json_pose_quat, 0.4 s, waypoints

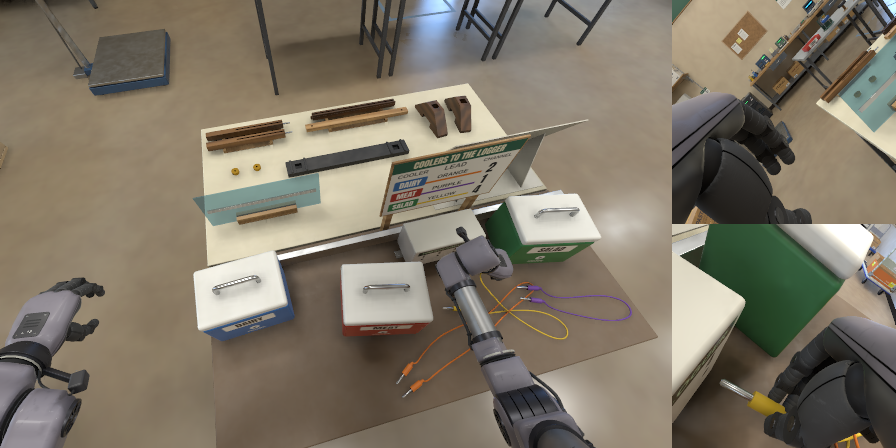R 433 -507 837, 6 0 -100, -6 -100 0, 7, tips 15 35 125, 21 58 126, 5 56 125, -12 43 56, -28 40 51. L 490 394 1075, 38 8 -92, -92 17 -36, 40, tips 15 -19 124, 23 -75 126, 5 -74 125, -13 -75 122, -34 -75 110. Base. Head -15 60. Camera 225 -17 1659, 48 -13 -87, -26 -97 0
{"right": {"position": [0.433, -0.507, 0.837], "rotation": [0.001, -0.999, 0.029, -0.029], "gripper": 0.007, "thumb": [0.015, 0.035, 0.125], "index": [0.021, 0.058, 0.126], "middle": [0.005, 0.056, 0.125], "ring": [-0.012, 0.043, 0.056], "little": [-0.028, 0.040, 0.051]}, "left": {"position": [0.490, 0.394, 1.075], "rotation": [0.174, -0.637, 0.745, -0.094], "gripper": 0.040, "thumb": [0.015, -0.019, 0.124], "index": [0.023, -0.075, 0.126], "middle": [0.005, -0.074, 0.125], "ring": [-0.013, -0.075, 0.122], "little": [-0.034, -0.075, 0.110]}, "base": [0.000, 0.000, 0.000], "head": [-0.261, 1.048]}

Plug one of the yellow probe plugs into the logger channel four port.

{"right": {"position": [0.455, -0.508, 0.837], "rotation": [0.000, -0.999, 0.028, -0.029], "gripper": 0.000, "thumb": [0.017, 0.052, 0.119], "index": [0.020, 0.048, 0.123], "middle": [0.005, 0.048, 0.122], "ring": [-0.012, 0.042, 0.056]}, "left": {"rotation": [0.171, -0.638, 0.745, -0.094], "index": [0.023, -0.074, 0.126], "little": [-0.034, -0.076, 0.109]}, "head": [-0.258, 1.048]}
